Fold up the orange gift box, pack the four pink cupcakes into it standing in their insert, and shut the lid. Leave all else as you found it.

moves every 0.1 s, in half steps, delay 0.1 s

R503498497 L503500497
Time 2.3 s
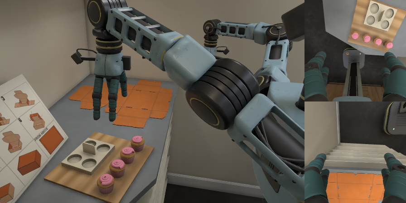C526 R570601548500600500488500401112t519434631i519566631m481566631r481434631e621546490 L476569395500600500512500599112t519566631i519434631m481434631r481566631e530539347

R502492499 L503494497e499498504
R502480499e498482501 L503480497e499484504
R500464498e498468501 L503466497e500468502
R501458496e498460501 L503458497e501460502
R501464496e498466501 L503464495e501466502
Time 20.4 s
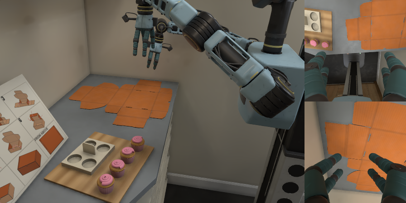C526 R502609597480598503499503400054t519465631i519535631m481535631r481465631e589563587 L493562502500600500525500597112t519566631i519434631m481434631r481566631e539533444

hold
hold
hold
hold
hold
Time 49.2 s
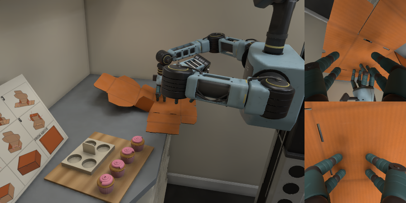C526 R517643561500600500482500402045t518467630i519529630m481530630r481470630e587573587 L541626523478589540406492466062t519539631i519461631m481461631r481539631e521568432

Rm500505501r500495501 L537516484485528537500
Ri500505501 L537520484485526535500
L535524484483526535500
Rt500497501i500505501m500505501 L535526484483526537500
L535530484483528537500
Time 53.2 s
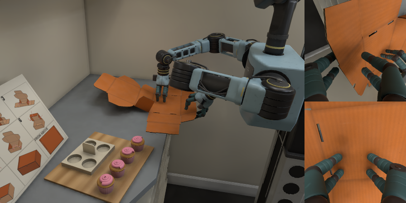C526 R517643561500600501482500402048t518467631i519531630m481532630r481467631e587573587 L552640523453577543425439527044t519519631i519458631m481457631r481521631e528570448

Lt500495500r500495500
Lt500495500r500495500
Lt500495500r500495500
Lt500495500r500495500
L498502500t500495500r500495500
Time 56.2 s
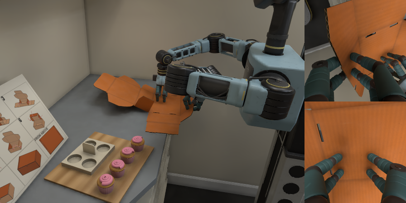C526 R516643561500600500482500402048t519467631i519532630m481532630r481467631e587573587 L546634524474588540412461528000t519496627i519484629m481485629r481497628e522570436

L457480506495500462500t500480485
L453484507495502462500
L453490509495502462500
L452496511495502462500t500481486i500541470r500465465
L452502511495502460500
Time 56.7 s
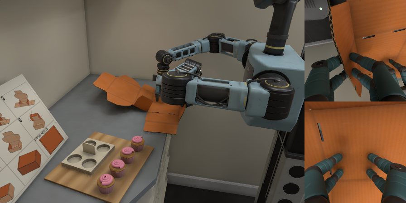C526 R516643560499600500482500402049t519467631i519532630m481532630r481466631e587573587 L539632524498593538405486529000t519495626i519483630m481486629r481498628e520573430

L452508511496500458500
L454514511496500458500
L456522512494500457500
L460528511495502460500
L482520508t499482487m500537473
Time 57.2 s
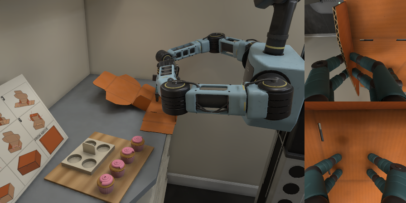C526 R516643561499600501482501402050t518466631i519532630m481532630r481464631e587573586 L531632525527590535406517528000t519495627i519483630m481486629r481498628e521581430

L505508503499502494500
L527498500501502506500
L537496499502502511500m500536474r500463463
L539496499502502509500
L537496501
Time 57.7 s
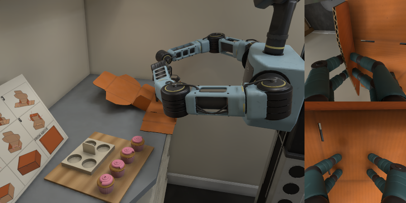C526 R516643561499600501482501402050t518466631i519532630m481532630r481464631e587573587 L532632525534587534408525529000t519496627i519484629m481486629r481498628e521582430

L529498501m500538472
L518498502500500502500
Lt500481486m500539470r500465465
hold
L504498501500500498500
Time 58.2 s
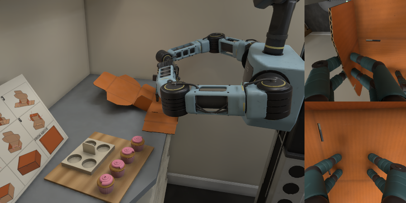C526 R517643561500600501483501401051t518466631i519533630m481533630r481464631e587573587 L536632525532588534407522529000t518496627i519484629m481485630r481497628e521582430

hold
R506506499
R506478499
R510440500t501511499i500485499m500485499r500519498 L517498496500494498500t500482488i500540470
R514394503t500524494i500467490m500466490r500536489 L545500486500482498500
R516384502498496501500t500533488i500454478m500453478r500548477 L566500475500472500500e491488471
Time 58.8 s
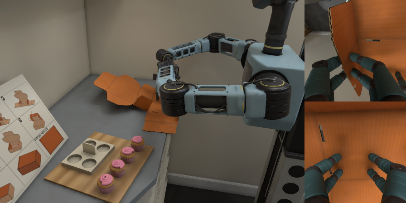C526 R517640561500600500483500402048t519467631i519531631m481532631r481468631e588572587 L536632525532588534407523528000t519496627i519484629m481485630r481497628e521582429

R514410501495488503500t500502502i500500502m500500502r500500502 L568500467500464500500e488480464
R508446500492478506500t500495505i500510508m500508507r500491507 L551500459500466498500
R504476501489470510500t500495505i500511509r500493507 L527500449500476498500
R500488500486464513500t500501502i500503504m500501503 L506500434500486498500
R500494500484460515500t500503501i500498501m500498501r500502501 L493500410
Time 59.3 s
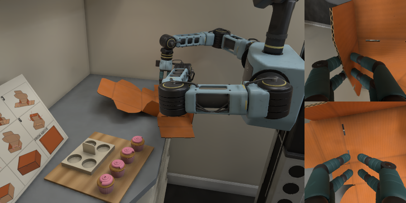C526 R519623562496600496493496400014t519483630i519513630m481514630r481487630e593568589 L547632519523588541403522507000t519497627i519485629m481485630r481497628e518578422

R499494498484458517500t500505500i500496500m500496500r500504500 L491502409
R497494497484458517500t500506500i500495500m500495500r500505500 L495502435
R495496497486460517500t500506500i500495500m500495500r500504500
R492498500484460517500t500505500i500495500m500495500r500504500
R488498499484460517500t500506500i500495500m500495500r500505500 Lt500483489i500540469m500540469
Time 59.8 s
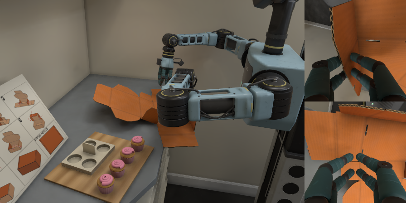C526 R518622562489598482523485404002t519490631i519509631m481509631r481491631e599569591 L546632505522588542403522505000t519497627i519485629m481485630r481497628e517578408

R486498497484460517500t500511494i500484492m500485492r500516492 L500500498
R483498492486460517500t500523486i500468478m500468478r500532478
R480498491486460515500t500520488i500471480m500471481r500529481
R476498490486460517500t500512494i500481489m500481489r500519489
R471498491484460517500t500505497i500490495m500491495r500509495
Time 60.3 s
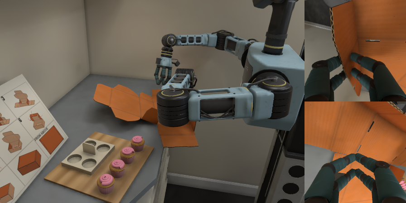C526 R515622561485593467552479418000t519495630i519505631m481505630r481495630e599571591 L546632505523588541403523505000t519497627i519485629m481485630r481497628e517578408

R474500489486466515500t500500499i500497498m500497498r500502498e471500493
R483500492492478508500i500497498m500498498e479500493
Ri500497498
Rr500503499
Rm500497499r500503499 Lt500484490i500540468
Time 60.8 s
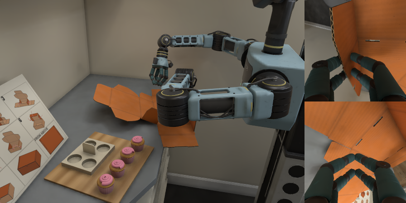C526 R510622559486589456570477433000t519493630i519506630m481507630r481494630e594572589 L546632505523588541403523505000t519497627i519485629m481485630r481497628e517577408

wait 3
R500498498
Ri500497499 L501498496
hold
Rt500501500
L503500497
Rm500496499
hold
R499500496500498502500t500502499 L501500496t500484491m500540468
R480510479494490501500 L498500483501500496500
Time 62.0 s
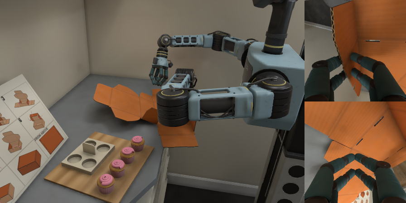C526 R510622559486589456571478433000t519493630i519506630m481506631r481493630e594572589 L546632504523588541403523505000t519497627i519485629m481485630r481497628e517577407

R458520461487482501500 L494500466
R459520459487482501500 L491500453501498494500
R474512473 L488500448502498492500
L490500448502498492500
L492500449502498492500
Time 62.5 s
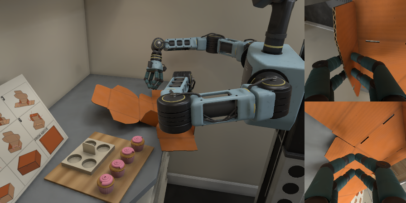C526 R503625554491585449577473441000t519493630i519506631m481506631r481493630e586574586 L544632497525587542403526504000t519497628i519485629m481485630r481497628e518578400

L492500449
L490500448501500494500
L491502461501500494500
hold
hold
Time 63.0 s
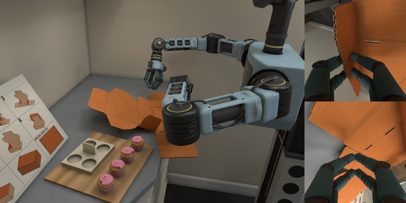C526 R504625554490585449577474441000t519493630i519506631m481506631r481493630e586574586 L542632487529586542405530504000t519497628i519485629m481485630r481497628e521579388

hold
Rt500502499
hold
R504498499 L502498499500500500500 B500500501
R509498504500502500500 L505500503 B501500504
R518498513500504500500 L510500509500504500500 B502500508
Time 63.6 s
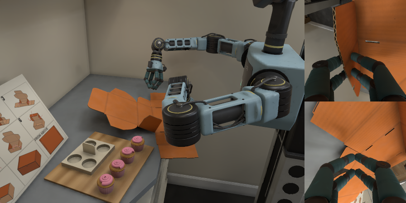C526 R504625554490585449577474441000t519493630i519506631m481506631r481493630e586574586 L542632487529586542405530504000t519497628i519485629m481485630r481497628e521579388

R526498521500506500500 L513500514500506498500t500484491m500540467r500466466 B503501513
R537498527500508500500 L517500516500508498500 B504501517
R542498531500508500500 L520500519502508499500 B504501519
R545498534500510500500 L521500522502508500500 B504500520
R545500534500510500500 L521498522502508500500 B504500519
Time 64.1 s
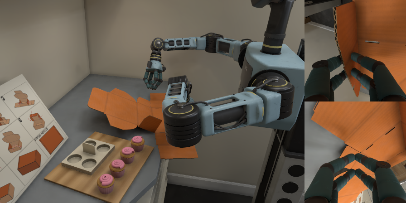C526 R503625553490585449577474442000t519493630i519506631m481506631r481493630e585574588 L542632487529586542405530504000t518498628i519485629m481485629r481497628e522579387

R544498531500508500500 L520498519500508500500 B504501518
R537498527500508498500 L519500517500508498500 B504501515
R527498517 L514500512502506499500 B503500511
R518498511i500496498 L509500506 B501500506
L505498503502502500500
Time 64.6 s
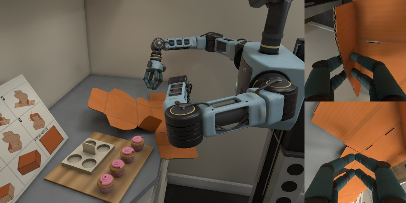C526 R503625553490586449577474441000t519493630i519506631m481506631r481493630e585573589 L542632487529586542405530503000t518498628i519485629m481485629r481497628e523580388

hold
R502498499 Lt500485491i500540467
Ri500497499
hold
hold
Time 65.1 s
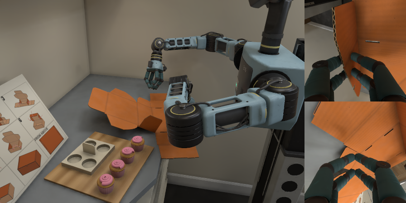C526 R504625554490586449577474441000t519493630i519506630m481506631r481493630e585573589 L542632487529586542405530504000t518497628i519485629m481485629r481497628e523580388

Rm500497498 L502500499
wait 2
R459508517494492509500 L500498498500500500500
R420516534487482518500
R395526540482474522500 L500500498
R399530535481472526500
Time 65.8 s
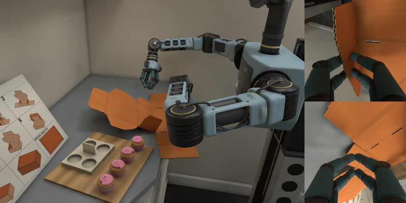C526 R496626557489582444581475448000t519493630i519506630m481506630r481493630e580575588 L543632487528587541404529504000t518497628i519485629m481485629r481497628e523580388

R418532523483474529500
R439534512483476529500
R465540500486480523500
R482544489490486516500
R496544472496492509500
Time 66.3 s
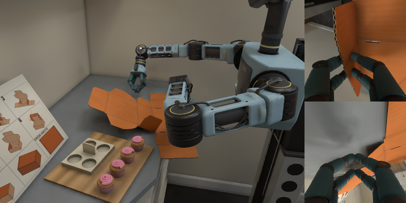C526 R481633561487572432593484466000t519493630i519506630m481506630r481493630e561582575 L542632487528587541404529504000t518497628i519485629m481485629r481497628e523580388

R504536458
R515524448499502498500 Li500540466m500540466r500466467
R522510444496506493500
R525502450492510484500
R521498464489514477500
